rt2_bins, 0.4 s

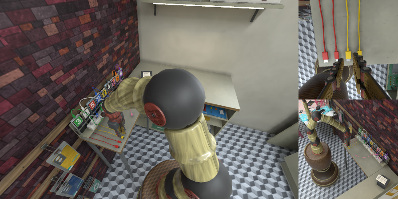R 455 91 66, 1 0 -100, 61 -79 0, 22. Base. Camera 41 147 763, 58 -39 -71, -56 -83 0

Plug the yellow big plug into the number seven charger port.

0 137 134 97 128 128 128 213 128 128 128
